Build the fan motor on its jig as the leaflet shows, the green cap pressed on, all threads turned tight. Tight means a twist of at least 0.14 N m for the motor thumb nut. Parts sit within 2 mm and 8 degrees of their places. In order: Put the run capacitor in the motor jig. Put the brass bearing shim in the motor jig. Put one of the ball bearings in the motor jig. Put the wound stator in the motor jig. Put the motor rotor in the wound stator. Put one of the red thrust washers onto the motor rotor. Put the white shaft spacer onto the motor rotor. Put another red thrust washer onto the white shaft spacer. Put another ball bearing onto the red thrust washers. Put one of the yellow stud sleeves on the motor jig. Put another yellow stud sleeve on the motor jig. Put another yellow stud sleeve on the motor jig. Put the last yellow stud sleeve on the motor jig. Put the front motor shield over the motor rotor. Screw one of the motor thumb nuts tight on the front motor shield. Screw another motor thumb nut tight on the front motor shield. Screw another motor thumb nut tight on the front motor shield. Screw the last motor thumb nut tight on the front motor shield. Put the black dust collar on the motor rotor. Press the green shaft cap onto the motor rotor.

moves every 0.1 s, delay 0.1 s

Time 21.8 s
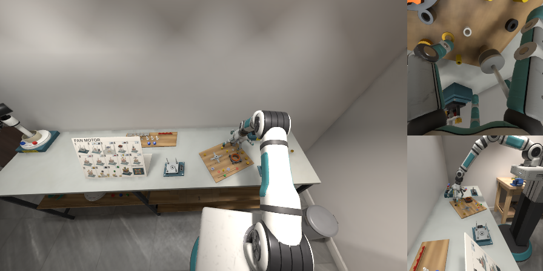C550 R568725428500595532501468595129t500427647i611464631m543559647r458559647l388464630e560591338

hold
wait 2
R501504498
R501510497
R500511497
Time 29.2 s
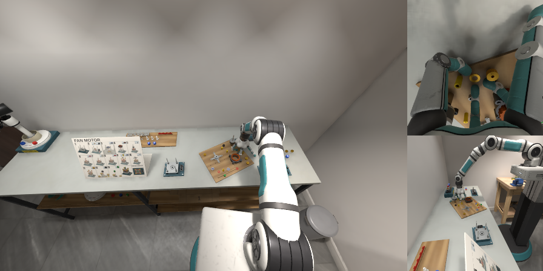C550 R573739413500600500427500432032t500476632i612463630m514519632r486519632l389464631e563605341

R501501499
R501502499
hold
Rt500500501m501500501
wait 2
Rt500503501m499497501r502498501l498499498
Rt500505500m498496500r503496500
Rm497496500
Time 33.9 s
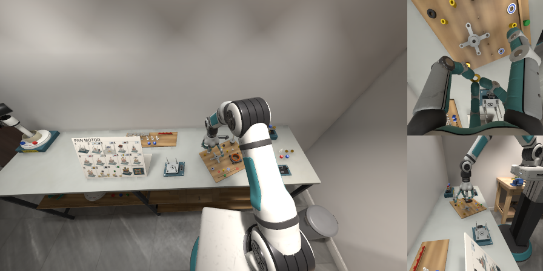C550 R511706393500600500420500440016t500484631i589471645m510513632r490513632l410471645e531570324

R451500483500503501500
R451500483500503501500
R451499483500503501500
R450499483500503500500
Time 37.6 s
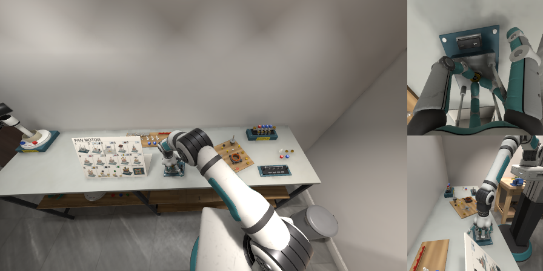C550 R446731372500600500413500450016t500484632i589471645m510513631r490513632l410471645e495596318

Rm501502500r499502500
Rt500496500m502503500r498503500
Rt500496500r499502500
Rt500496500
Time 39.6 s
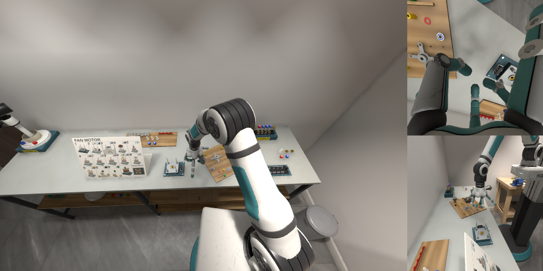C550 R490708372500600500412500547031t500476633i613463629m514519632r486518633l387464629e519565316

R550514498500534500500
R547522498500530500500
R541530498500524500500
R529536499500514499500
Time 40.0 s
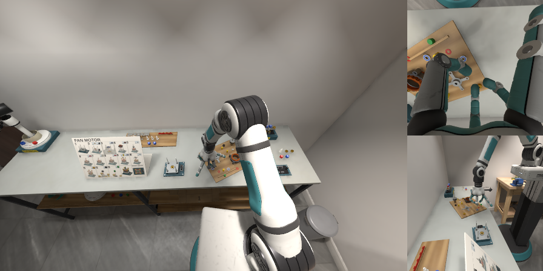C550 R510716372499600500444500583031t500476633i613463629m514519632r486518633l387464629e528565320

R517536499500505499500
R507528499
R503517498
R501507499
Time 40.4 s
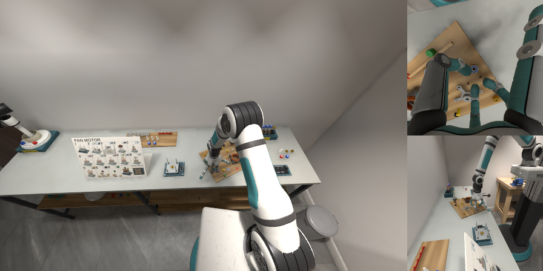C550 R517730371500600499451501587031t500476633i613463629m514519632r486518633l387464629e530575328

hold
R500499499
hold
hold
R501499499
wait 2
R502508500
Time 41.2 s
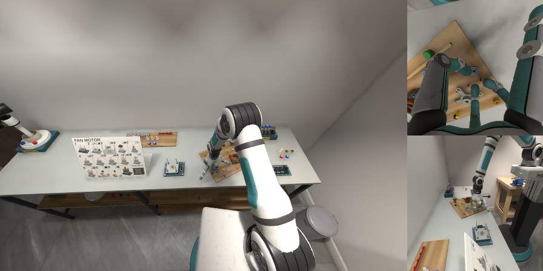C550 R517731372500600500451500587031t500476633i613463629m514519632r486518633l387464629e530577329

R503516500
R503515500
R502508500
R501503499
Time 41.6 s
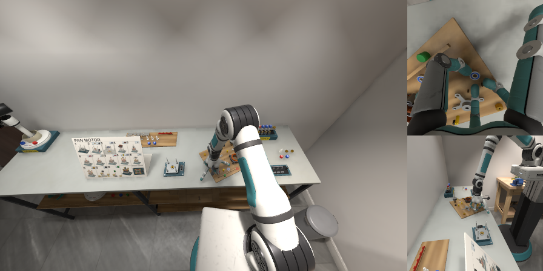C550 R517736372500600500451501587031t500476633i613463629m514519632r486518633l387464629e529581331

hold
hold
Rt500502500m499499500r501499500
R501500499t500505500m497497500r503496500
hold
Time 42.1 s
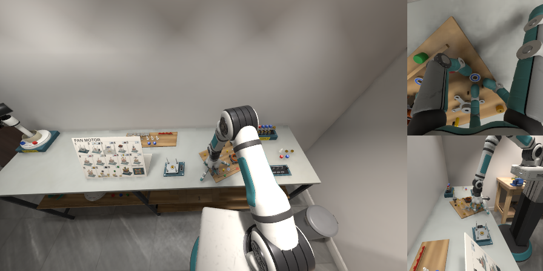C550 R517737372500600500451500587030t500477633i613463629m514519632r487518633l387464629e529582331

Rt500505500m497496500r503496500
Rt500505500m497496500r503496500
Rt500505500m497496500r503496500
Rt500505500m497496500r503496500
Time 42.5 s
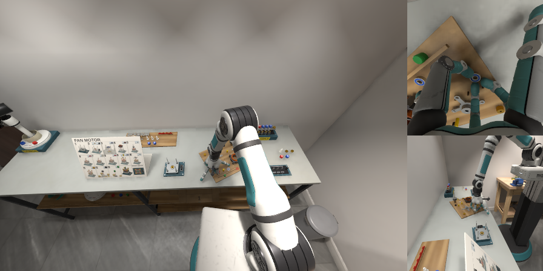C550 R517738372500600500451500587019t500483633i613463629m511515632r490514633l387464629e529582331

Rt500501499m499499499r501499499
R501499498t500503496i498501502m498497497r502497496l503501503
R501497498i496501503l505502505
R500490499t500505497i495502504m497496497r503496497l506502505
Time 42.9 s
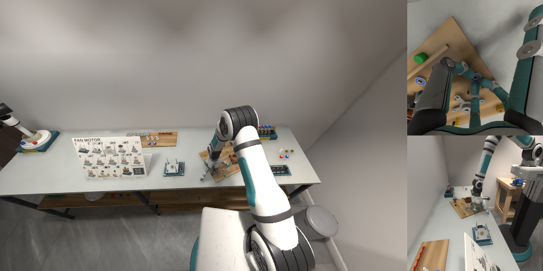C550 R517737372500600500451500587016t500484633i613463629m510514633r491513633l388464630e529582331

R498482499t500506497i494502505l505502504
R488472499i494502505l505501504
R475466499t500507496i494502505m497495497r504495497l506502505
R462469500i494502505l506502504
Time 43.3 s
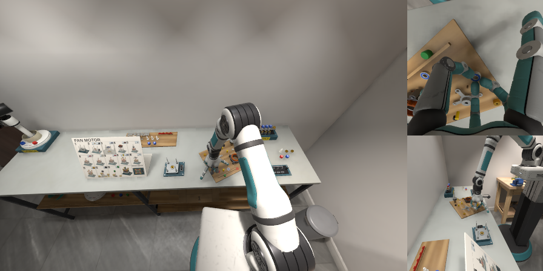C550 R515730372500600500451500587016t500484633i606465635m510514633r491513633l394466635e529576328

R454476500i494502504l506502504
R450481500i494502504m496495496
R449483500500500501500i495502503l506502504
R450484500i494502503l506502504
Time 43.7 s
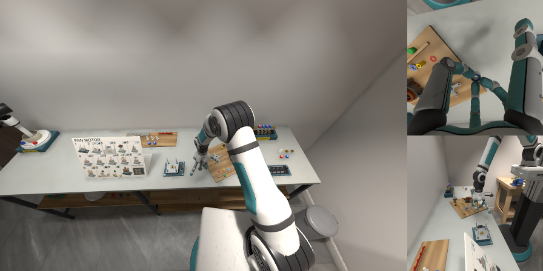C550 R496719372501600500451500587016t500485633i599468640m510514633r491513634l401468640e520571321

R450484499
R449485499i495502503r503494496
R449485500i495502502l501500500
R449486500
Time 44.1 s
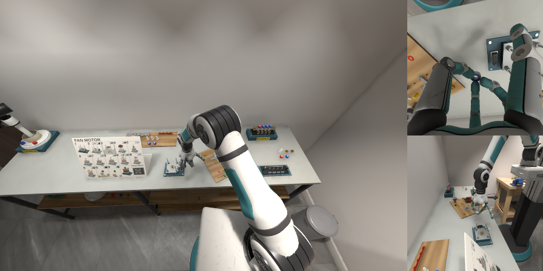C550 R474713372500600500451500587016t500485633i593470643m510514633r491513634l406470644e511572317

R450489499
R454503499l502501501
R462520499
R479533500t500507495m496494496l503501501
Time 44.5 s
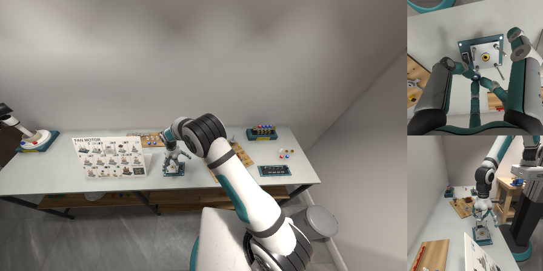C550 R452710372500600500451500587016t500485634i589471645m510514633r491513634l407470643e501579315

R494538500m496494495r504494495
R501530499t500508494m496493495l502501501
R502518498t500509493m495493494r505493494
R501507498
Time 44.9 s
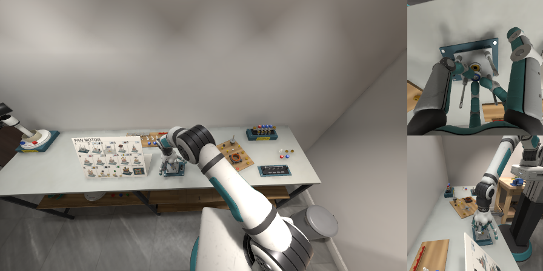C550 R446725372500600499451501587016t500485634i589471645m510514633r491513634l410471645e496592317

R501502499t500506495m497494496r503495496l501500500
hold
hold
hold
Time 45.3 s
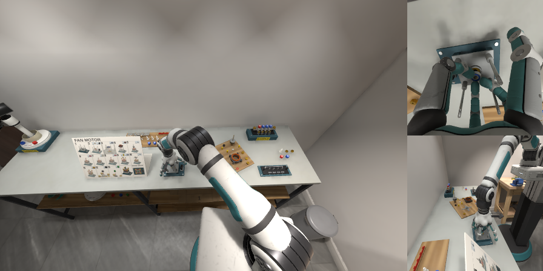C550 R446727372500600500451500587016t500484634i589471645m510514633r491513633l411471645e496593318

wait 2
R501501499
R501503499
R501504499
R501504499
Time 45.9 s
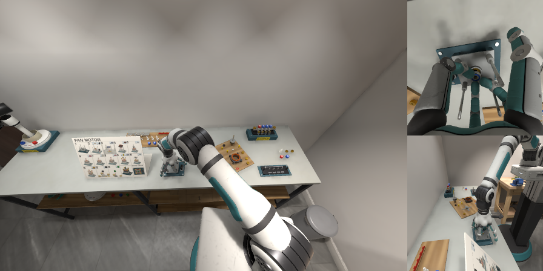C550 R446728372500600500451500587016t500484633i589471645m510513633r491513633l411471645e496594318

R501504499
R501502499
hold
hold
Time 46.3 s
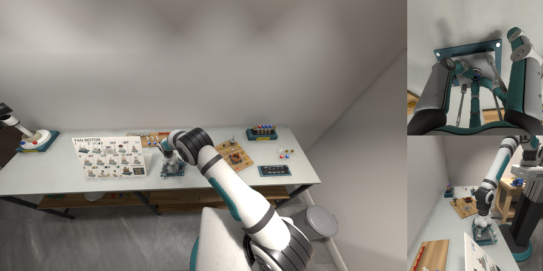C550 R446730373500600500451500587016t500484634i589471645m510513633r491513633l411471645e495595318

R501502498t500511491i503499499m494491492r505492493l496499498
R501506498t500517486i504498498m491487488r508487489
R501508499t500520482i502499499m489484484r510484485l497499499
R501512499t500522479i499500500m487483482r512483483l500500501
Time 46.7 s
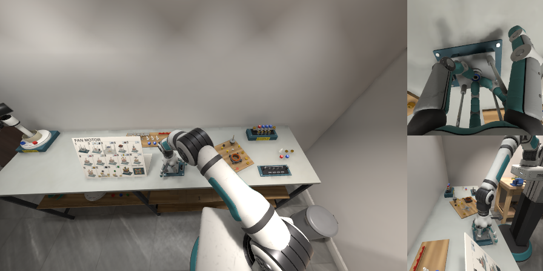C550 R446730373499600500451499587016t500484633i592470644m510513633r491513633l409470644e495596319

R501515499t500523478i498501501m486482481r513482481l502500501
R502518498
R502520498t500525477r514482482
R502521498r514482482
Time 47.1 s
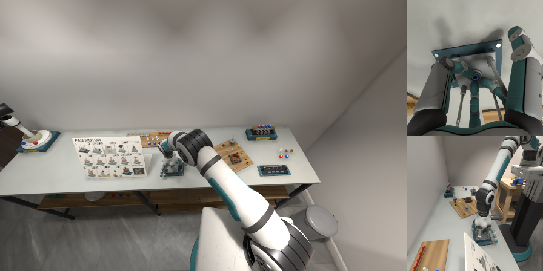C550 R445732374499600501451499587016t500483633i590471644m510513631r490512632l410471645e494597320

Rm485482482r514481481
R502519499
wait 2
R502513499t500514490m492489491r508489491
R502506499t500501500m500499500r500499500
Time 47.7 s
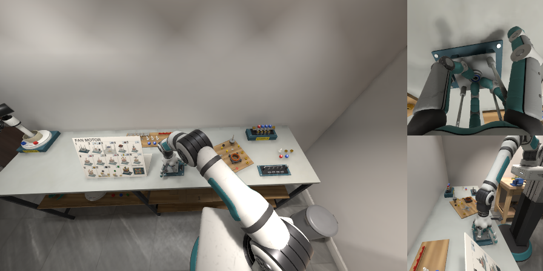C550 R445732374499600500451499587016t500484631i590471644m510513632r490513632l410470645e493598320

R502502499t500499500m500501500r500501500
R502498499
R502497499t500499500m501502500r499501500
R502497499t500498500r499502500
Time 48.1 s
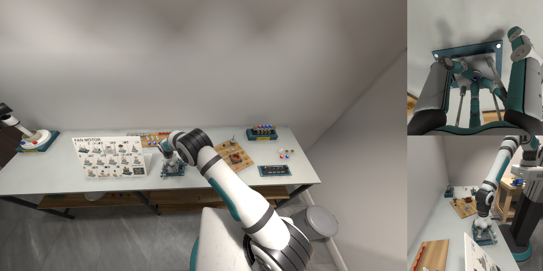C550 R446731372500600500451500587017t500483631i590471644m510513632r490513632l410470645e495597318

Rt500495500m502504500r498503500
Rt500495500
Rm502504501
Rt500496501m501504501
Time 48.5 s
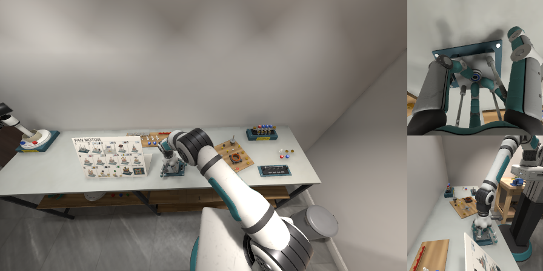C550 R446731373500600500451500587024t500480631i590471644m513516631r489515632l410470645e495596318

hold
hold
R501483499t500496501i505498497m501504501r498503500l495498497
R501465499t500492501i512496493m503507500r496506500l487496493
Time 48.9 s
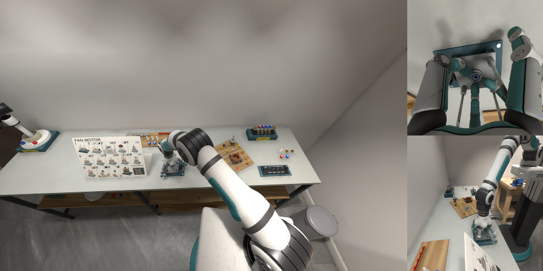C550 R447730372500600500451500587028t500477631i590471644m514518632r488516632l410470645e495596318

R501452499t500490501i513496492m505508501r494509501l487496492
R504451499t500491505i516495490m506508503r493510504l487496491
R516458501t500492507i512496492m506508507r493510507l488497491
R531471504500498499500t500491510i509497493m506508510r493510510
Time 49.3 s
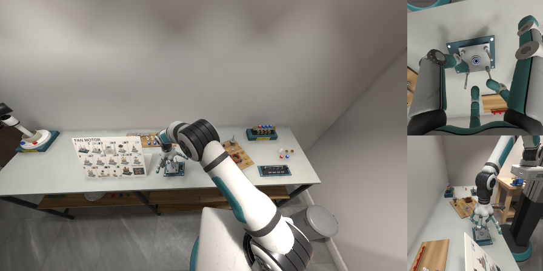C550 R447711373499600500451499587049t500466635i606466635m519527634r482525634l396466636e499583315

R544487506500496499500t500491510m507509511r493510511l494498495
R550499506500495500500t500490507i502499498m507509508r493510508l498499498
R552505507500494500500t500490503i503499497m507509504r493509504
R552505507500493500500t500489501m507508501r493509501
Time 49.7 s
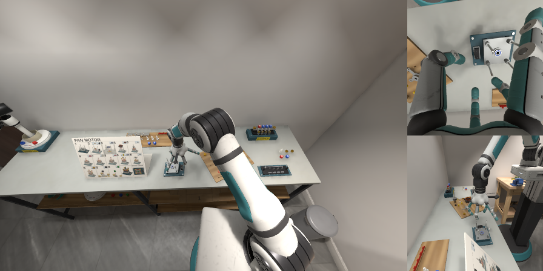C550 R469707376500600500444500583078t500453646i611464631m528539647r472538646l388464630e510572316

R552505506500493500500t500491500m505507500l499500499
R552505507500492500500t500493500
R552506507500491499500t500497500r498502500
R552505507500491499500m501501500
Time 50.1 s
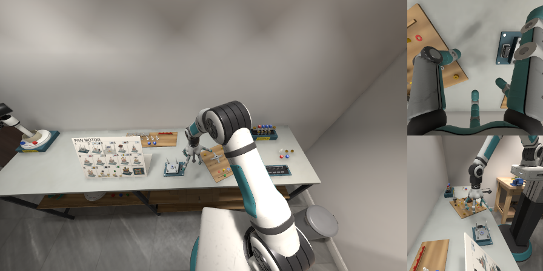C550 R492710380500600500435500576095t500444646i611464631m533545647r467545646l387464629e520569320

R552505507500491500500
R553505506500491500500r500501500
R552505507501491499500
R552505507500491499500
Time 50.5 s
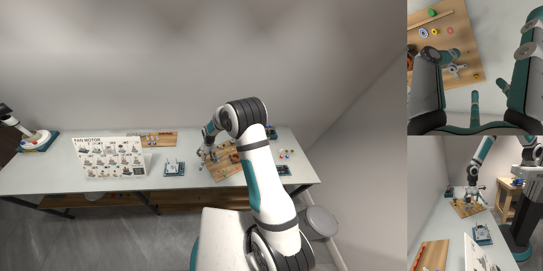C550 R511712383499600500426500567096t500444646i611464631m533545647r467545646l387464629e529568323

R552505507500491500500
R552505507500492500500
R552505507501492499500
R552505507501493499500
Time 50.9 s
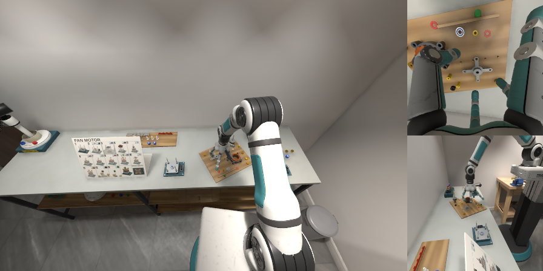C550 R533715386499600500418500557096t500444646i611464631m533545647r467546646l387464629e540569326

R552505506500494500500
R551505506500494500500
R545509506500495499500
R535513505500497499500
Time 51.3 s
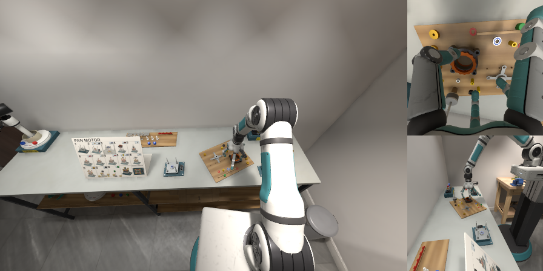C550 R555718390499600500412499548096t500444646i611464631m533545647r467546646l387464629e552572329

R520515502
R507513500501499500500
R501507499
hold
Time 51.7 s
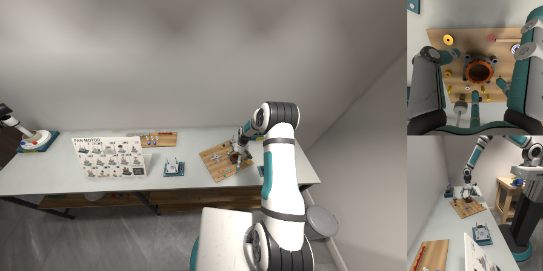C550 R562724391500600500411500546096t500444646i611464631m533545647r467546646l387464629e558577332

hold
hold
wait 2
R500489498
R500481498
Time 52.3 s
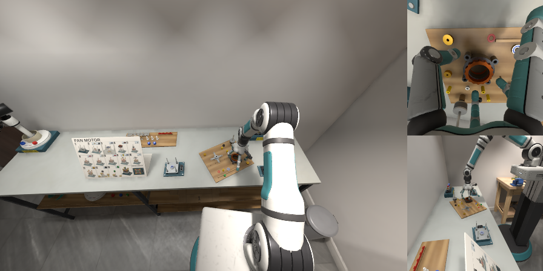C550 R562724391500600500411500546096t500444646i611464631m533545647r467546646l387464629e558578332

R499490498
R498506497500501500500
R498512498
R500510499
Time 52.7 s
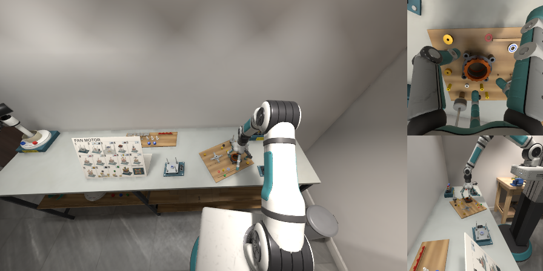C550 R562722391500600500412500547096t500444646i611464631m533545647r467546646l387464629e557575331

R501504499500500500500
hold
R501499499
hold
hold
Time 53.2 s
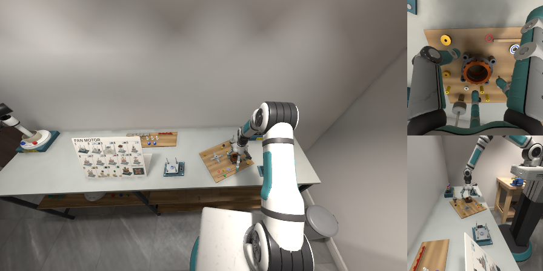C550 R562724391500600500412500547096t500444646i611464631m533545647r467546646l387464629e557577332

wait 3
R500508499
R500517499
R501516499
R501510500
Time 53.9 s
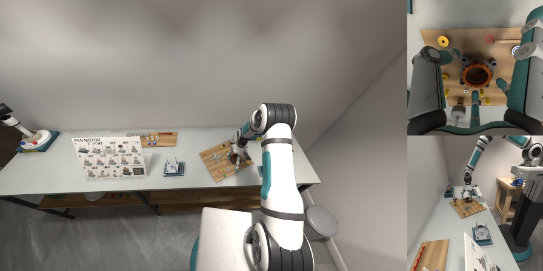C550 R561728391500600500412500547096t500444646i611464631m533545647r467546646l387464629e557580334

R501504499
hold
hold
hold
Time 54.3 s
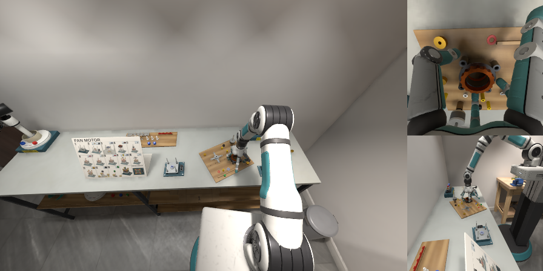C550 R562731391500600500412500547096t500444646i611464631m533545647r467546646l387464629e557583335

Rt500502500m499499500r501498500
R501500499t500505500m497496500r503496500
hold
Rt500505500m497496500r503496500
Rt500505500m497496500r503496500
Rt500505500m497496500r503496500
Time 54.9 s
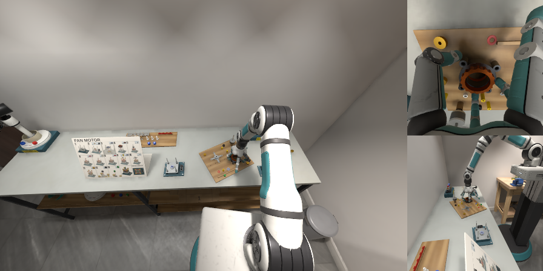C550 R562731391500600500412500547085t500450647i611464631m530541647r470541646l387464629e557583335

Rt500501500m500499500r500499500
Rt500509498i500500499m495494499r504494499l503501502
Rt500517496i497501502m491487497r509487497l506502505
Rt500524493i494502505m487483495r513483495l506502505
R500498499t500522493i494502505l506502505
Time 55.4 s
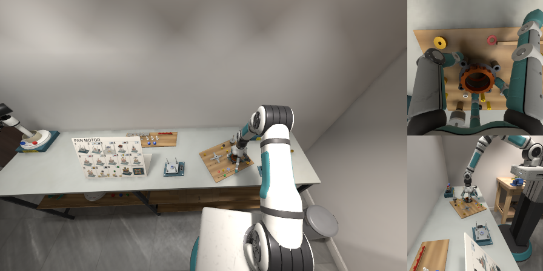C550 R562731391500600500412500547082t500451646i607465634m529540647r471540647l391465632e557583335

R500495499t500524493i496501503m487482495r513482495l506502505
R500490499i498501502m487482494l506502505
R497483499t500523493i499500501r513482494l506502504
R484478496l506502504
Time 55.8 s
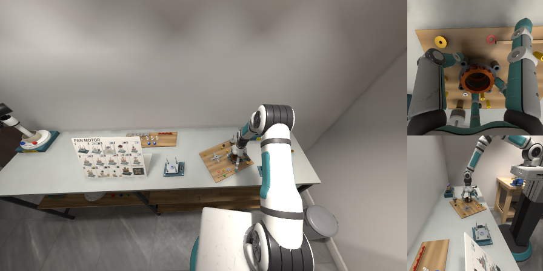C550 R561729390500600500412500547082t500452646i600467640m529540647r471540647l397467637e557582334

R469474494500501500500i499500500l507502504
R457478492500502500500l507502504
R452484491500503500500l507502504
R451488490500503501500l507502503
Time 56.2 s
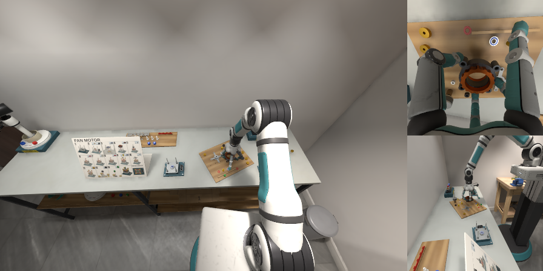C550 R547720388501600500413500549082t500452646i596469642m529540647r471540647l405469642e550574330

R451487491500503501500
R451487491500503501500
R451486491500504500500
R451487490500504500500
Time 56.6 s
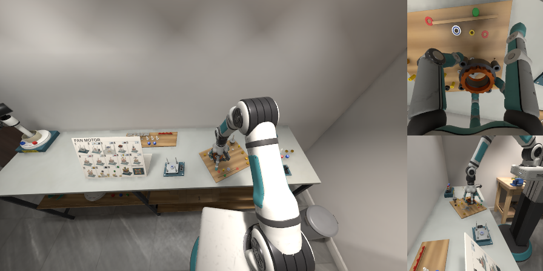C550 R525716384500600500415500553082t500452646i595469643m529540647r471540647l411471645e538570326

R451487490500504501500
R451487491500504501500
R452486491500503501500
R452487491500503501500
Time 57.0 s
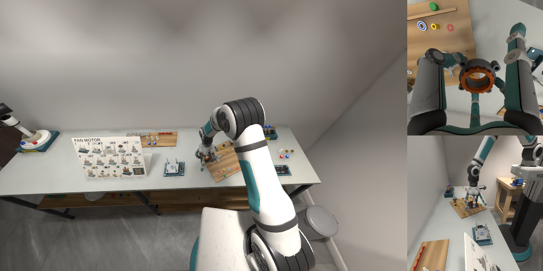C550 R503711380501600500419501558082t500452646i595469643m529540647r471540647l411471645e527568322

R451487491500504501500
R451487490500504501500
R451487490500504501500
R451487490500503500500
